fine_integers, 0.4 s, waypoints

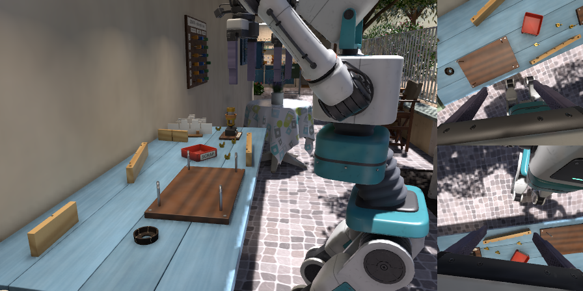R 319 -193 321, 0 0 -100, 0 100 0, 128. L 359 98 333, 0 0 -100, 0 -100 0, 128. Base. Camera -37 1039 403, 44 -86 -26, -89 -45 -1
31874,-19305,32062,-10,-31412,-3,12800,35905,9825,33336,31406,-14,-21,12800,0,0,0

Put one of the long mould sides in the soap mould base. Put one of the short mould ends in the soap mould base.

31874,-19305,32062,-10,-31412,-3,12800,35905,9825,33336,31406,-14,-21,12800,1288,2,-133
